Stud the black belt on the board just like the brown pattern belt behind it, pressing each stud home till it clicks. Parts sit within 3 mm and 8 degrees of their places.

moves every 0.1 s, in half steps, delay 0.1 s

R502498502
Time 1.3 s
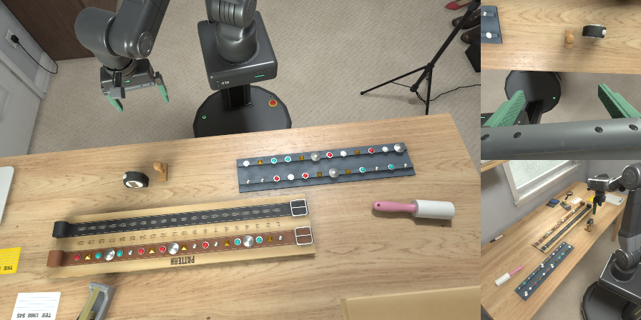C564 R427661366500600500402500479110e474559433

B502495500
B508484500
B516470500
B521460501
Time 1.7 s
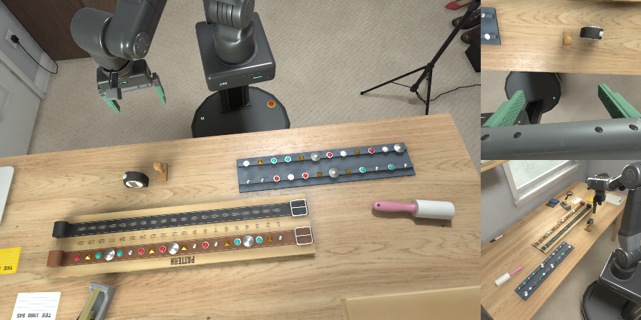C564 R422661362500600500402500479110e468559429

B521459501
B517467500
R503498504 B510481500
hold
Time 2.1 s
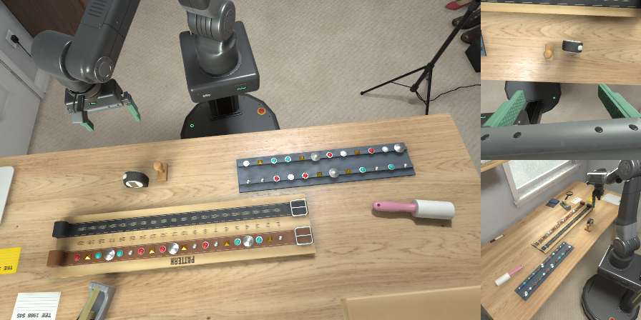C564 R409662350500600500402501479110e456559418

hold
hold
hold
hold
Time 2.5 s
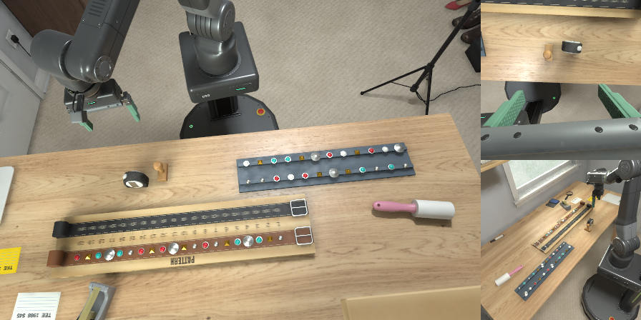C564 R410661351500600500402500479110e456559418

hold
hold
R525498502500492500460
R553500501500482500460
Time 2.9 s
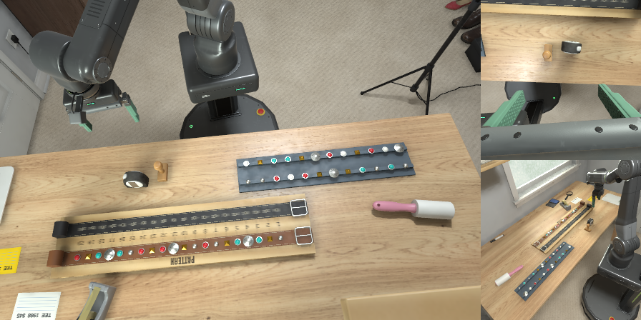C564 R411661351500600500403500477110e457559419

R583500499500478500460
R604500499500478500500
R612500500500478500460
R612500500500478500460
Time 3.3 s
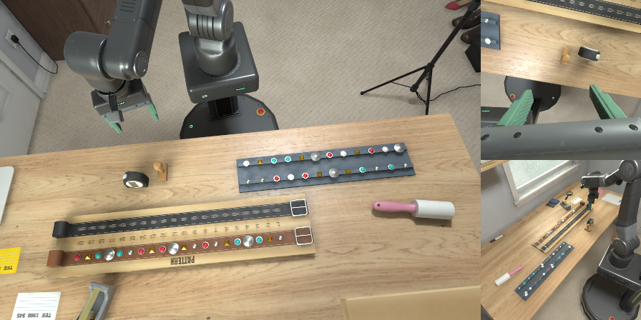C564 R431662351499600500408500461067e464557424

R611502498500478498466
R614504500500478498500
R614504500500478498500
R613504498500480498500
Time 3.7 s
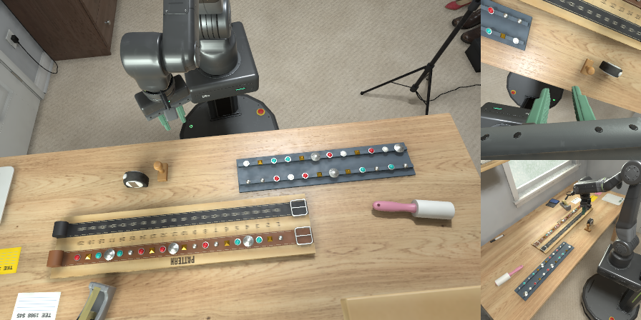C564 R455662350499600500415500447033e469556429

R611506498500480498500
R611506498500478498500
R613508498500478498500
R613508498500478498500
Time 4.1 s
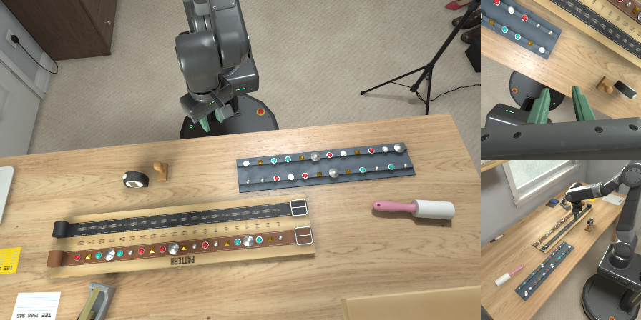C564 R479664350499600500425500434033e474557428

R611510498500478498500
R611510498500478498500
R613512498500478498500
R611514498500480498500
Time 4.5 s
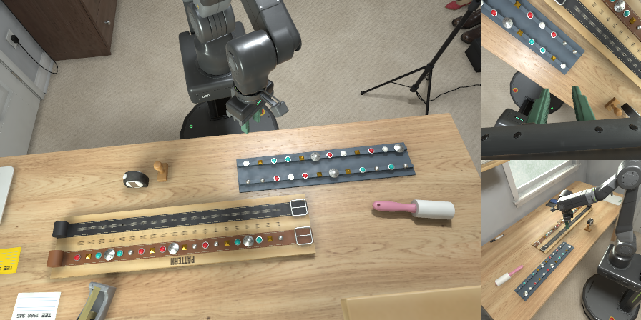C564 R503666350500600500437500423033e481558424

R611514498500480498500
R611514498500478500500
R611516498500478500500
R611520496500478498500
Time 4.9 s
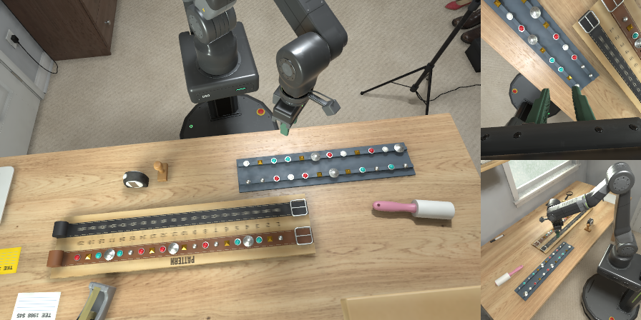C564 R527670350499600500450499414033e492561419

R609522496502478498500
R609522496502478498500
R608522499500480498500
R608524499500480498500
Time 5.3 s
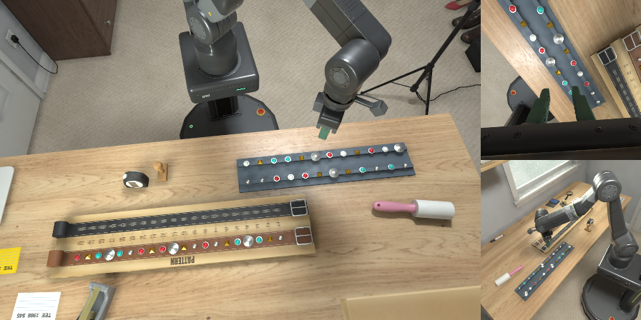C564 R551674349499600500464500407033e505567413

R606528499500478498500
R605530497500478498500
R605532497500478498500
R604536499500478498500
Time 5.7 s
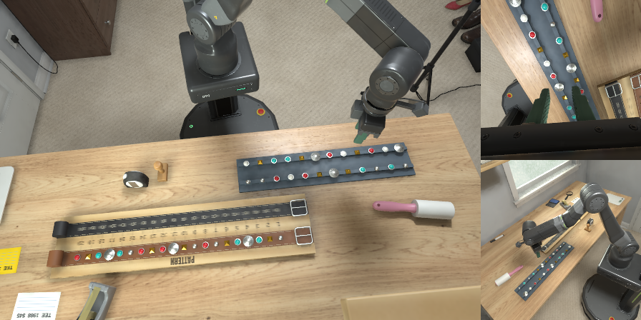C564 R574681348500600500480500402033e520577408

R602538500500478498500
R601540498500480498500
R599544498500480498500
R598548501500478498500
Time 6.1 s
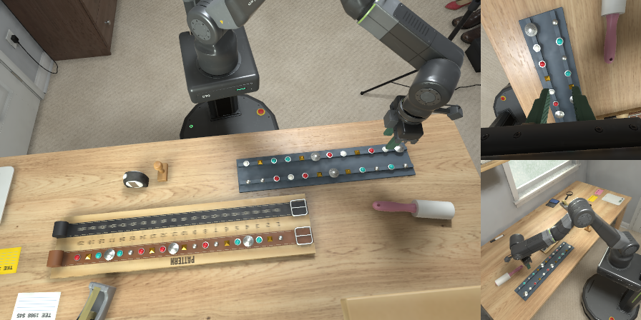C564 R597690348500600500495500400033e536590405

R593552499500478498500
R589554500500480498500
R573548499498488498500
R553538501
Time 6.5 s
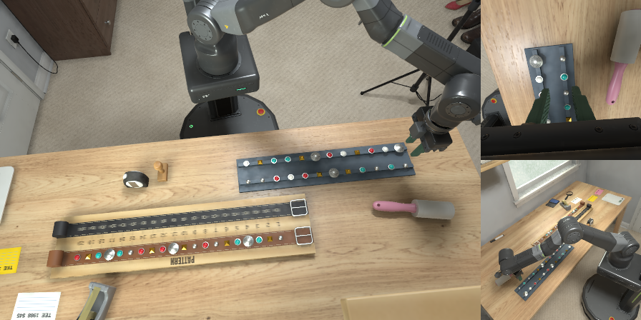C564 R616702348500600500509500400033e549607403

R526520499
R508506501500500500500
hold
R498496500
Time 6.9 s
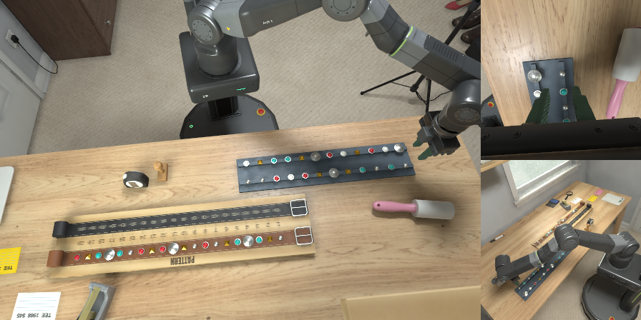C564 R620705348499600500509500400033e552612402

R498500500
R498516498
R498538498
R500560498
R500570498
